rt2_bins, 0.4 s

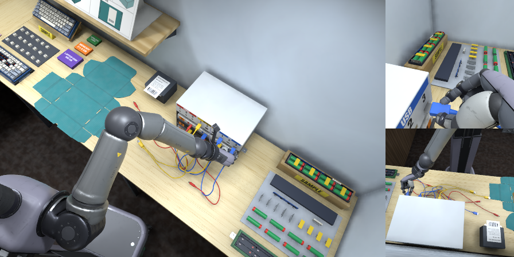R 509 -477 191, 68 -17 -72, -36 -92 -12, 3, tips 8 29 103, 15 50 105, 5 38 53, -8 36 47. Base. Camera 82 -424 1130, 44 12 -89, 36 -93 5

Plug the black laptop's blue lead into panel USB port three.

0 128 127 128 125 80 124 255 129 132 124 130 123 124 128 128 128 128 128 128 128 128 128
